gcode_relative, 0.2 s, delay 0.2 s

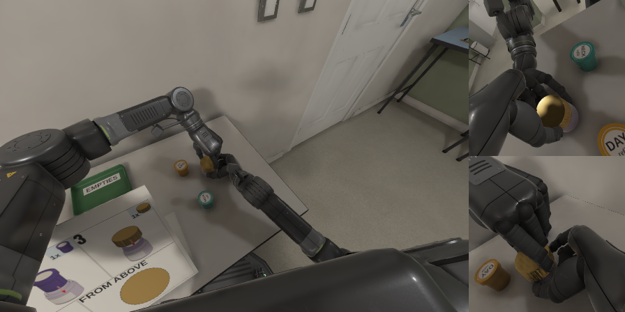R 440 -12 29, 36 77 -53, 91 -42 0, 33, tips 14 14 124, 15 78 125, 6 45 62, -10 43 56, -22 42 51. L 442 -4 63, 0 1 -100, 76 65 1, 33, tips 16 -12 125, 16 -78 125, 6 -44 64, -9 -41 57, -21 -41 52. Base. Camera 87 -16 568, 58 -13 -81, -21 -98 1

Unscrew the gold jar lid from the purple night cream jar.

T1 G91 G1 X-0.1 Y0.4 Z0.1 A0.0 B0.0 C0.0 S18.2
T2 G91 G1 X0.0 Y0.8 Z0.3 A0.2 B-0.3 C18.4 S18.8
